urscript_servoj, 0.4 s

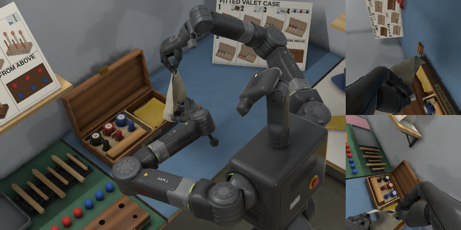R joints 113 30 -67 87 88 -89 25, 520 -76 367, 0 0 -100, 82 58 0, 0, tips 15 40 124, 24 47 125, 6 48 126, -10 43 56, -22 42 51. L joints 86 18 -84 121 22 -83 9, 487 -48 172, 79 25 -55, -30 96 1, 0, tips 15 -36 125, 25 -49 125, 7 -49 127, -10 -43 56, -22 -42 51. Torso joints 230. Base. Camera -484 926 1496, 51 -51 -69, -73 -68 -5
servoj([1.9683, 0.5210, -1.1613, 1.5250, 1.5387, -1.5474, 0.4348]) # right
rq_move(255) # right
set_thumb([0.015, 0.040, 0.124]) # right
set_index([0.024, 0.047, 0.125]) # right
set_middle([0.006, 0.048, 0.126]) # right
set_ring([-0.010, 0.043, 0.056]) # right
set_little([-0.022, 0.042, 0.051]) # right
servoj([1.5043, 0.3061, -1.4579, 2.1127, 0.3850, -1.4426, 0.1569]) # left
rq_move(255) # left
set_thumb([0.015, -0.036, 0.125]) # left
set_index([0.025, -0.049, 0.125]) # left
set_middle([0.007, -0.049, 0.127]) # left
set_ring([-0.010, -0.043, 0.056]) # left
set_little([-0.022, -0.042, 0.051]) # left
set_torso([0.230])
set_base([0.000, 0.000, 0.0000])

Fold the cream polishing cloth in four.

servoj([1.9376, 0.5288, -1.1264, 1.4799, 1.5971, -1.5375, 0.2599]) # right
set_thumb([0.018, 0.069, 0.110]) # right
set_index([0.018, 0.034, 0.118]) # right
set_middle([0.004, 0.033, 0.116]) # right
set_ring([-0.010, 0.044, 0.056]) # right
set_little([-0.021, 0.042, 0.051]) # right
servoj([1.5348, 0.2757, -1.3669, 2.1604, 0.5678, -1.5058, 0.1569]) # left
set_thumb([0.018, -0.068, 0.111]) # left
set_index([0.019, -0.034, 0.118]) # left
set_middle([0.004, -0.033, 0.117]) # left
set_ring([-0.011, -0.043, 0.056]) # left
set_little([-0.021, -0.042, 0.051]) # left
set_base([0.000, 0.000, 0.0001])
